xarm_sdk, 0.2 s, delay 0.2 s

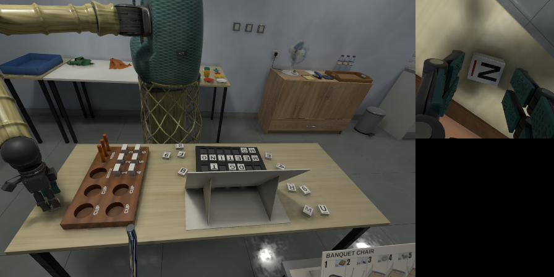R 579 -631 49, 0 0 -100, -99 -11 0, 58. Base. Camera 1206 -333 705, -71 38 -59, 41 91 9
arm.set_servo_cartesian([579.4, -630.9, 48.7, 180.0, 0.0, -83.6])
arm.set_gripper_position(442)
base.move(0.0, 0.0, 0.0)

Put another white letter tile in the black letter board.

arm.set_servo_cartesian([579.4, -632.8, 28.7, 180.0, 0.1, -82.6])
